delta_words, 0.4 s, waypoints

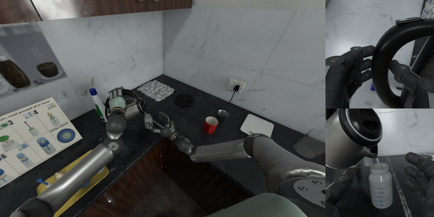R -48 577 525, -72 -12 68, 69 0 72, 79, tips 0 -49 145, 23 48 147, 0 48 147, -23 48 147. L -232 392 551, -18 2 98, 29 96 3, 24, tips 0 23 145, 23 -15 146, 0 -19 146, -23 -18 146. Base. Head -17 42. Camera 692, 0 67 74, 100 0 0

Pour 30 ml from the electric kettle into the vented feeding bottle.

R right 0 open 1t500499500i500500500m500500500r500500500 L right 2 up 4 tipleft 1 close 15t500465482i500512495m500518493r500517494 B500500500 E501500
